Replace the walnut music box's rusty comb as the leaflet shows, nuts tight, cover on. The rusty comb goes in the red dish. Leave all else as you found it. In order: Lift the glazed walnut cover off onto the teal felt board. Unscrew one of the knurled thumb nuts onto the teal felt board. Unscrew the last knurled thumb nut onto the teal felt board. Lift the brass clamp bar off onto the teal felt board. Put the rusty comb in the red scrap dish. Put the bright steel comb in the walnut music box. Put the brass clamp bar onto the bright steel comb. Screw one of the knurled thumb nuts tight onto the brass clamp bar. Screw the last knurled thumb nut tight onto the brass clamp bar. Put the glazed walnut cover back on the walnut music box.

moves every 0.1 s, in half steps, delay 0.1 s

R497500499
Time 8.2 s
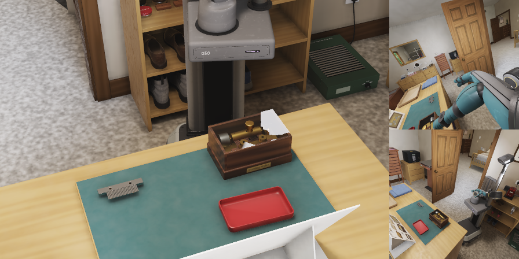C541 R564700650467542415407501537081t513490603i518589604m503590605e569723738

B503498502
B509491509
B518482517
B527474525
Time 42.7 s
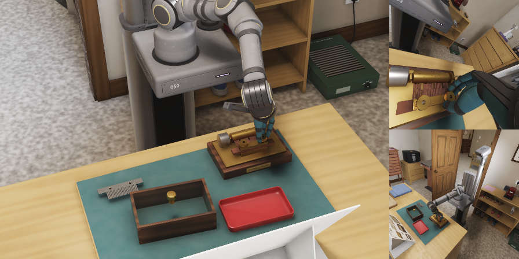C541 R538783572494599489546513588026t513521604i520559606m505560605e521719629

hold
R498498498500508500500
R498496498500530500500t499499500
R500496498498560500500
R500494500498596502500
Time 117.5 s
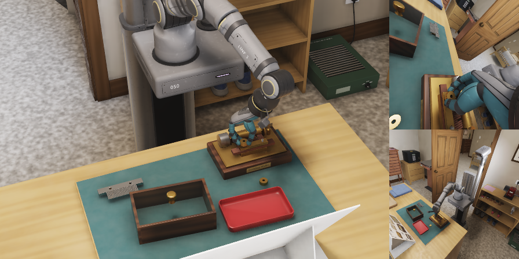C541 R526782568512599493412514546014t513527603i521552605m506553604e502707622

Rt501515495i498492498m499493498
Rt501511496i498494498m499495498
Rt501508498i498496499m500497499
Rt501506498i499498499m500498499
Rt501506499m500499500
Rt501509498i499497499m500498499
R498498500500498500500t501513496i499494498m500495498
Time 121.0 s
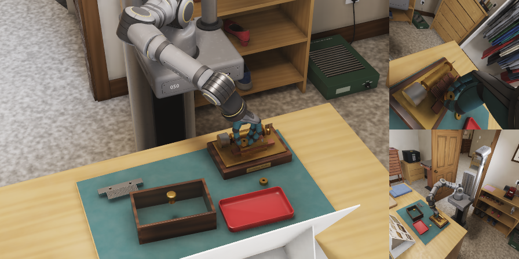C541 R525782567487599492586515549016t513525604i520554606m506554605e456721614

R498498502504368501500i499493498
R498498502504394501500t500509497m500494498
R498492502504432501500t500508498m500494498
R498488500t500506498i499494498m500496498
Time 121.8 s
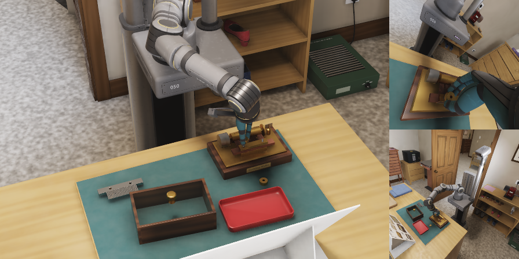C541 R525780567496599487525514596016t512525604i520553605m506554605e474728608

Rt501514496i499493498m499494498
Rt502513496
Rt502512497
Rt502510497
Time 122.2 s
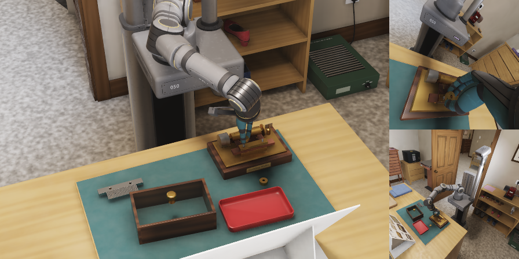C541 R525779567496599487525514596015t512526604i520553605m505554605e475728608

hold
Rt501508498i499494499m500495499
Rt500507498i499495498m500496499
R500500500m500497499
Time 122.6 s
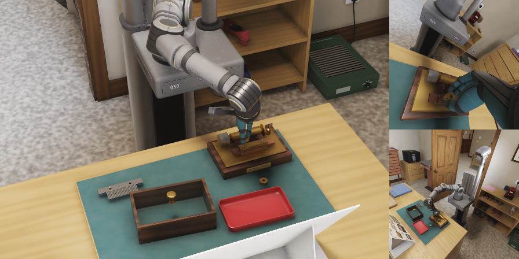C541 R525779567496599487525514596015t512526604i521553606m505554606e475728608

Rt500505499i499496499m500498499
Rt501504499i499497499
Rt501506499i499496499m500497499
hold
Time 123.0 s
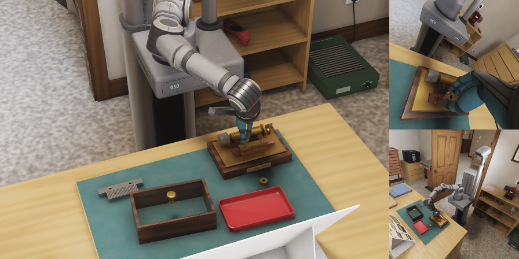C541 R526779567496599487525514596016t512525604i520553605m505554606e475728608

hold
R485480496500512500500
R471460492500526498500t501505499i499497499m500498499
R454450486500550498500t501504499e439480512
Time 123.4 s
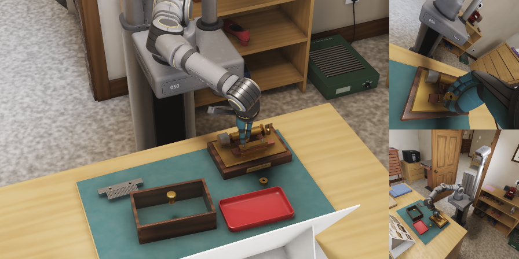C541 R524777567496599487529514595016t512525604i520553605m505554605e473726609

R441454481501570496500t501503499i499498499m500499499
R434466476501586496500
R430478475501592496500t500506499
R428492475501596496500t500509498i500495499m500496499
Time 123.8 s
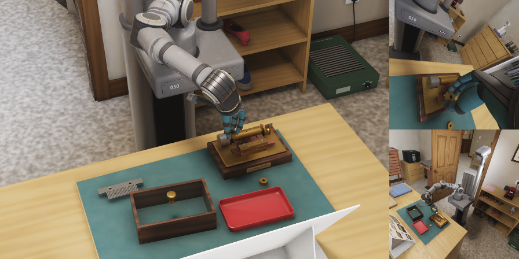C541 R516771564493599489560513579017t513524604i520553605m505554605e464724610

R428506477499596496500t501514496i499493498m500494498
R433522478499596496500t501516495i499491498m500493498
R439538480498596496500t501513496i499492498e414488551
R447550483497596494500t501510497i499493498m500495498
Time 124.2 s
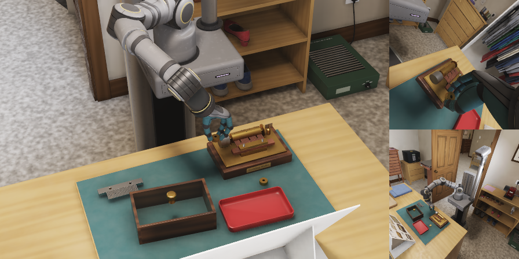C541 R505773561490599493591512539014t512526604i520553605m505554605e449720617

R456560485497596494500t501507498i499495498m500496498
R466566488498596496500t501505499i499496499m500497499
R475572491496596497500t501504499i499497499m500498499
R481578494496594499500
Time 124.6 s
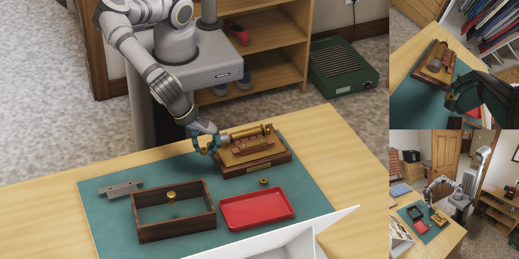C541 R499782558489599497599511488016t512525604i520553605m505554605e439718625

R487582496496588499500
R492576497496568499500
R496566499498544498500t501506498
R498552498498522498500t501508498
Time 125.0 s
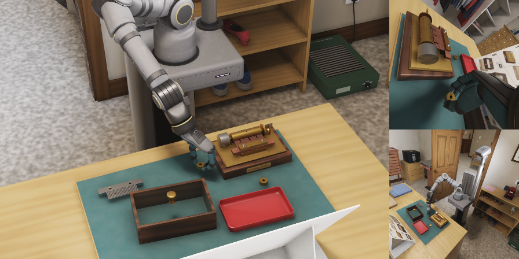C541 R496796558489599501583509445016t512524604i520553605m505554605e441710628

R498538500t501506499
R500524500t500502500i500499500m500499500
Rt500499500i500501500m500501500
Rt500498500
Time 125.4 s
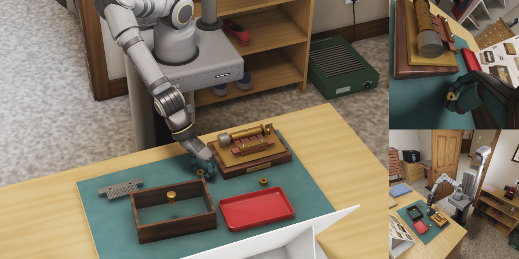C541 R496800558490599501581509441016t512524604i520553605m505554605e442710626

Rt500498500i500502500m500502500
Rt500497500i500503500m500503500
Rt500495500i500507500m500505500
Rt500496500i500508500
Ri500509500
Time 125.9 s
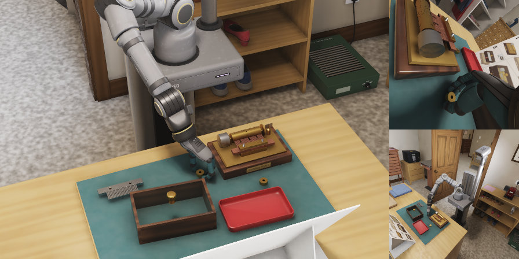C541 R496801558490599501581509441022t512521604i520554605m505557605e442711626

Rt501499500
Ri500506501
Ri500505501
hold
hold
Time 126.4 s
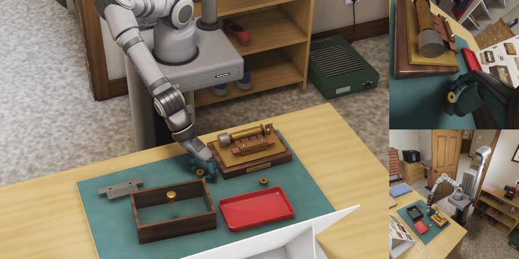C541 R496801558490599501581509442030t513518604i520561605m505560605e442711626

R500474500m500501500
R502444500500504500500i501504501
R508404501500516498500i500500501e509446537
R521378505499530496500i500497500e524422549
R546368514499542494500i500496500e554402558
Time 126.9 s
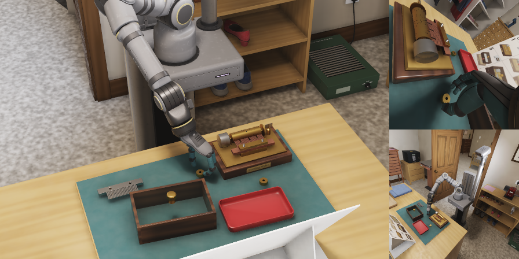C541 R497792558490600501578508438032t513518604i520564606m505561605e443704631

R576374525499550492500e589390563
R610410536499556490500
R633452544497558490500
R635492545497554490500
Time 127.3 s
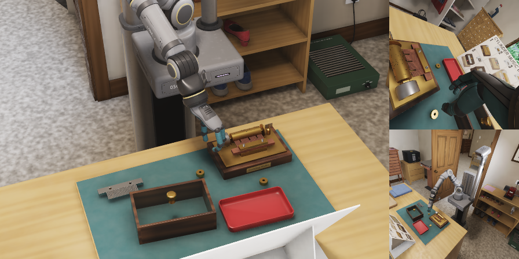C541 R506775561494600502562505422030t513518604i520561606m505561605e454691638

R626518542495548491500e646464526
R601530533495536493500e615486514
R576538525495524495500e585500501
R548532516
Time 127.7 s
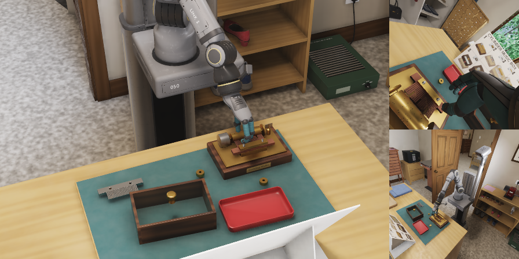C541 R528777568498600501538502408030t513518604i520561606m505561605e480683642

hold
hold
hold
hold
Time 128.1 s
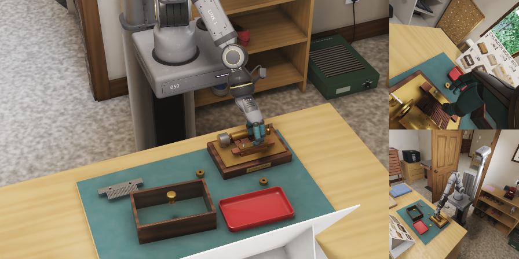C541 R532780569499600500535500406030t513518604i520561606m505561605e484684641

hold
R500516500500502498500
R498528502
R498536502
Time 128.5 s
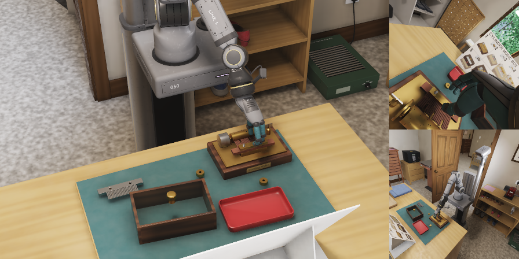C541 R532781569500600500534500406030t513518604i520561606m505561605e484684641

R498532502
R498522500
hold
hold
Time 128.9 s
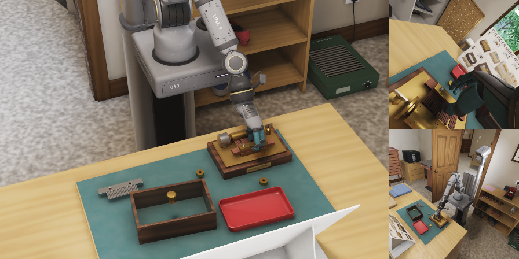C541 R532786570500600500534500406030t513518604i520561606m505561605e487685640

Rt500502500i500496500m500497500
Rt500505500i500493500m500495500
hold
Rt500505500i500493499m500495500
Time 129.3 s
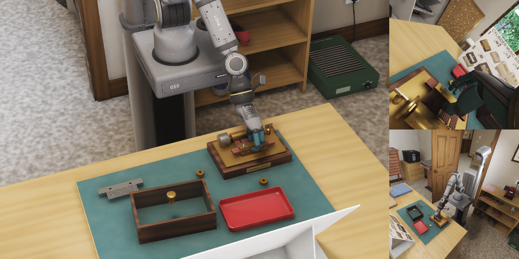C541 R532786570500600500534500406026t513519604i520558606m505559605e488685640

Rt500505500i500493500m500495500
Ri500494500m500495500
Rt500505500i500495500m500495500
Rt500505500i500500499m500495500
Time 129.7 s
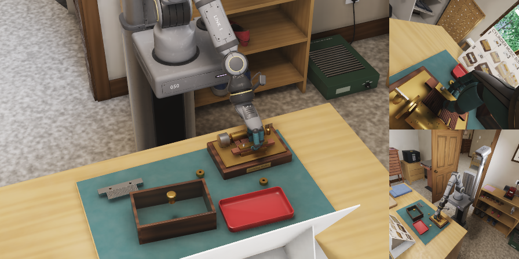C541 R532786570500600500534500406015t513524605i520551606m505553605e488685640

Rt500501500m500495500
Rt500505499i499495499m500499499
Rt500509497i498492498m500497497
Rt501511496i498491498m500496497
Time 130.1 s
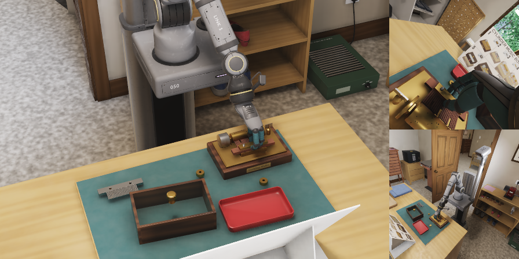C541 R532786570500600500534500406014t513524605i521551606m505550606e488685640

hold
Rt501510497
hold
hold
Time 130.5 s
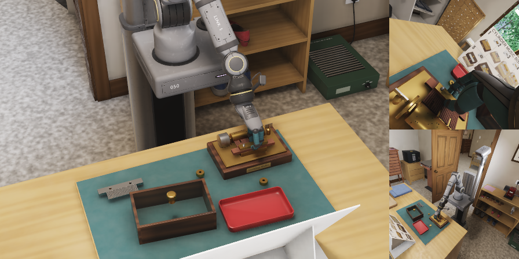C541 R532786570500600500534500406012t513525604i520549606m506550605e488685640

R500496498
R500490498
R500484498
R498476500
R498472500
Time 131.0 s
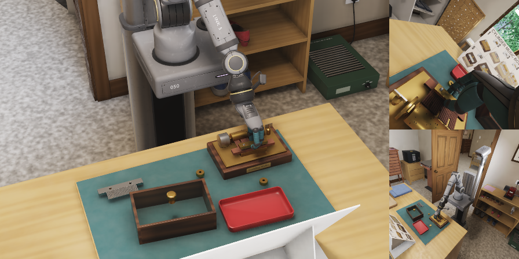C541 R532785570500600500534500406012t513525604i520549606m506550605e487685640

R498470500
R500478500
R500486500
hold
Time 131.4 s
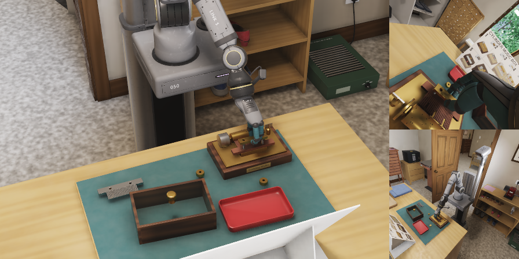C541 R532781570500600500534500406012t513525604i520549606m506550605e484684642

hold
hold
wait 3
R498498496
hold
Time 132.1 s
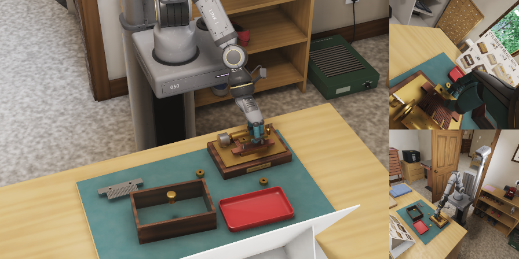C541 R532781570500600500534500406012t513525604i520549606m506550605e484684642

hold
hold
hold
R502476500
R504448498
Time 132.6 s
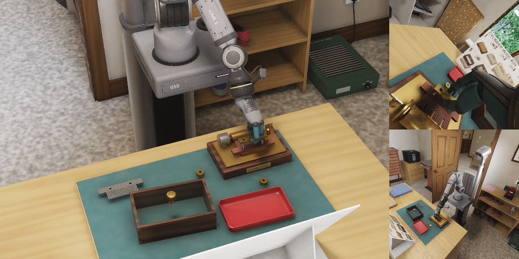C541 R532780569500600500534500406012t513525604i520549606m506550605e484684642

R509410493
R519388488
R541380477502500498500
R566392465
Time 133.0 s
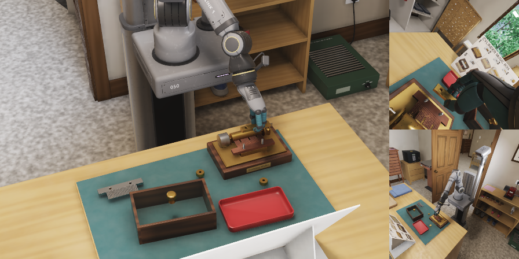C541 R534767568500600500533500406012t513525604i520549606m506550605e481682645

R589448454
R598512447502500498500
R589576452502500498500
R572618461
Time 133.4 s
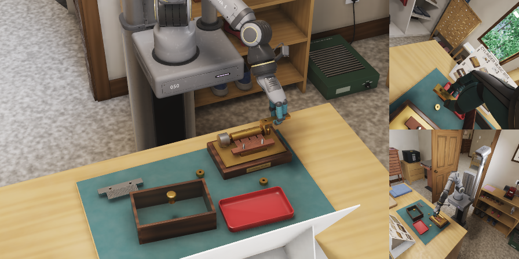C541 R547760561501600501534501406012t512525604i520549606m506550605e483685640

R553642471499500496500i499494498e556568432
R538652481e555568443
R523648487
R513634494
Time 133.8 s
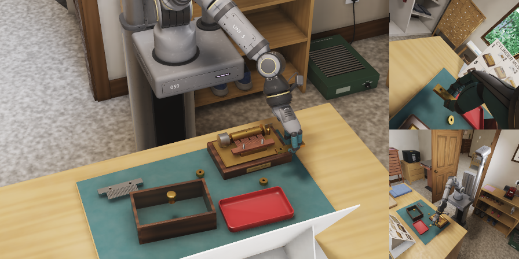C541 R555781557502600502533501406012t512525604i520549606m506550605e492695628

R506608497
R502582500
R500558500
R498538500t502508498i499495498m499497499
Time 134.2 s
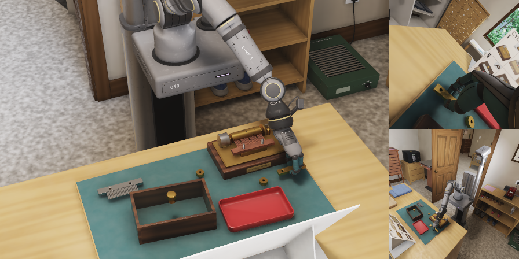C541 R557798556503600501533500406012t512525604i520549606m506550605e499703624

R498522500t501503500i500498500m500499500
Rt500499500i500501500m500501500
R498504500t500499500i500501500
Rt500499500i500503500m500502500
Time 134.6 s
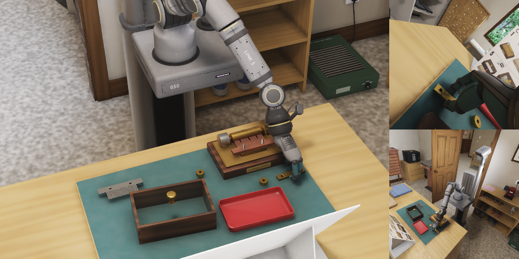C541 R557801556503600501534500406014t512523605i520549606m506551605e501705623

Rt500498500i500504500m500503500
Rt500494500i500509500m500506500
Rt500491499i500514499m500508500
Rt500489500i500514499m500507500
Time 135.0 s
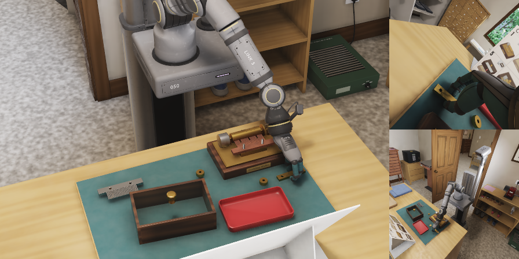C541 R557801556503600501534500406022t512521604i520556605m506556605e501705623

Rt501490500i500512499m500506501
Ri500503500m500505501
Rt500499501
Rt500504501i500496501m500502501
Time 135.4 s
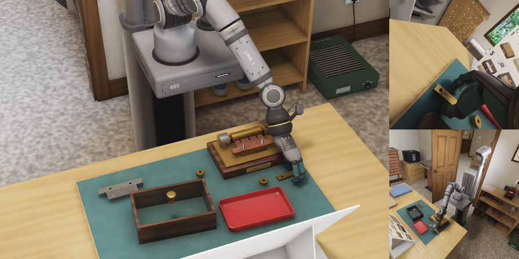C541 R557801556503600501534500406037t513513604i520566605m505559604e501705623

Ri500496501
Rt500506499i500499500m500499500
Rt500511498i500497499m500497499
Rt500513498i500497499m500496499
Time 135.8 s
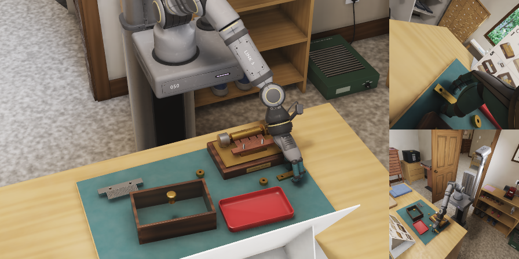C541 R557801556503600501534500406033t513515605i520562605m505560605e501705623

R498498500
R498476500t500497501i500505502m500505501
R498448500502496498500t500478502i500519502m500521502
R496418501501482496500t500466500i500528500m500531501
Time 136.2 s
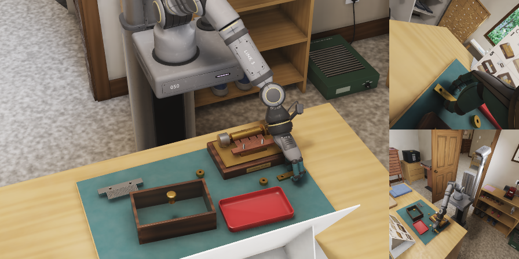C541 R557800556503600501534500406026t513523604i520563606m505560605e501705623

R492398503503466492500t500471499m500526500
R488392504505452489500i500513497
R485394506506442487500t500493498
R483396506506436485500
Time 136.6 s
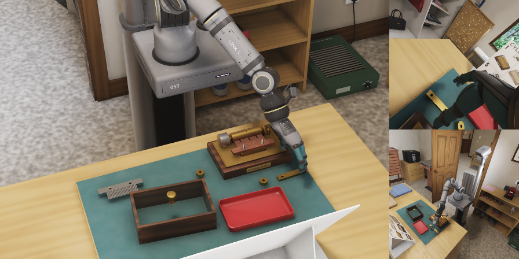C541 R556784557507600505553501415081t513491604i520589604m506589606e485700622

R477398509506434485500
R471398512508432485500e383558471
R464402517510432485500e402564474
R453412524512432486500e419564478
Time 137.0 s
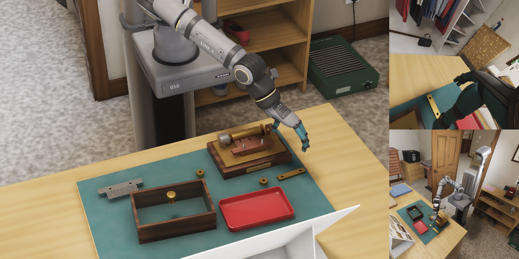C541 R553771559510599511576500435081t513489603i520589604m505590606e471704618

R444424531512432486500
R434446539513432488500
R429470545515432490500
R427502548515432492500
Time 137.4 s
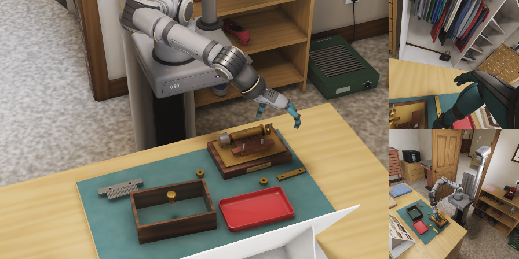C541 R545760564510597520594497465081t513489603i520589604m505590606e459713616

R431528545517432494500
R443554540518432496500
R452572534518432498500
R463588529516434500500
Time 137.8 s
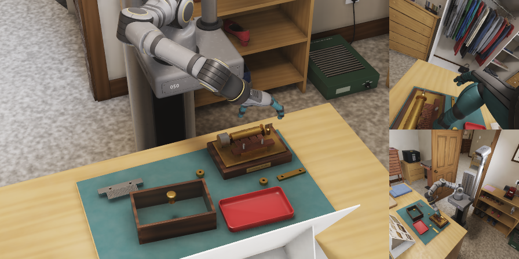C541 R535764571504595531600495500081t513489603i520589604m505590606e455722614

R473596522514440500500
R484592514512454500500e546566478
R491580509508470501500
R495554505
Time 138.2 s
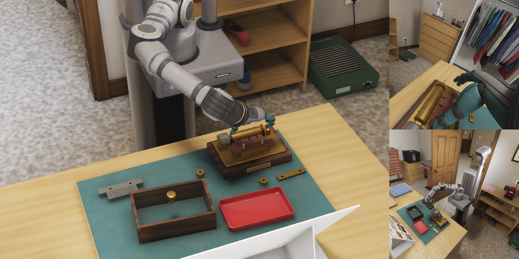C541 R530778575494593537595494530081t513489603i520589604m505590606e461732609

hold
hold
hold
R500500500
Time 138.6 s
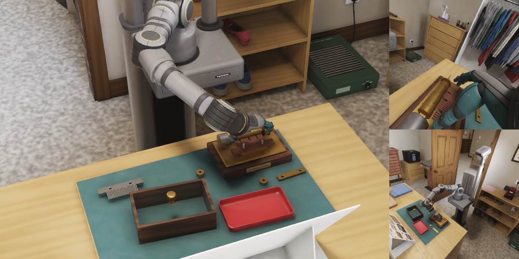C541 R530783575492592538594494534081t513489603i520589604m505590606e464736608

hold
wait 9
R500510500
R500522500
R500530500
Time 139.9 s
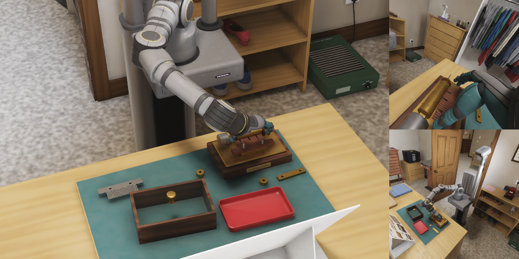C541 R530784575492592538594494534081t513489603i520589604m505590606e464736608

R500532500
R500528500
R498524500
hold
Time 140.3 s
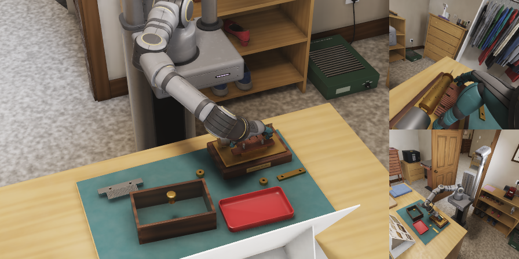C541 R530788575492592538594494534081t513489603i520589604m505590606e464738608

hold
R500502500
Rt500508502i500493502m500497500
Rt500510502i500490502m500495500
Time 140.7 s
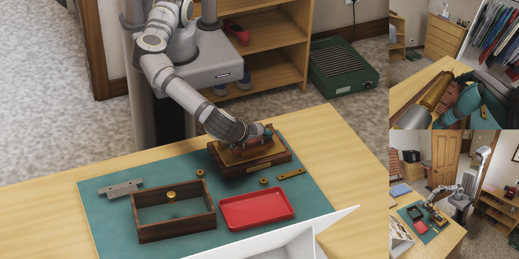C541 R530790575492592538594494534081t513489603i520589604m506590606e464739608

Rt500509501i500491501
Rt500501500i500499500m499495500
Rm499495500
hold
Rm500495500
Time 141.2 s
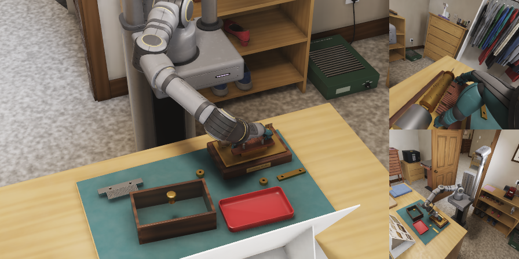C541 R530790575492592538594494534078t513493604i520585605m506584605e464739608

Rm500495500
Rm500495500
Rt500509502i500495501m499498500
Rt500523502i500489502m499492500
Rt501535500i499483502m499486499
Rt501536499i499482502m499484499
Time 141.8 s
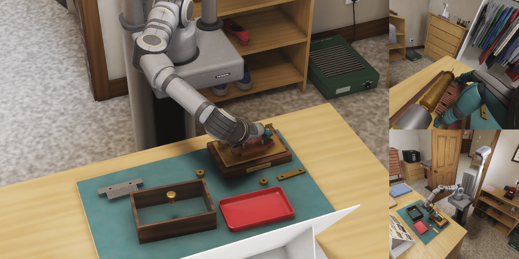C541 R530790575492592538594494534075t513495604i520584605m506581605e464739608

Ri499480502m500483499
hold
Rm500484499
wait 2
R500492500
R500486500
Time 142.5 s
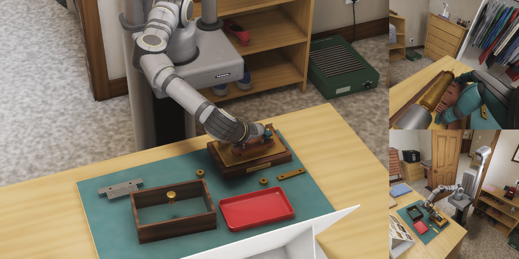C541 R530790575492592538594494534072t514498605i520584605m506579605e464739608

R500476500
R500468500
R500462500
R500460500
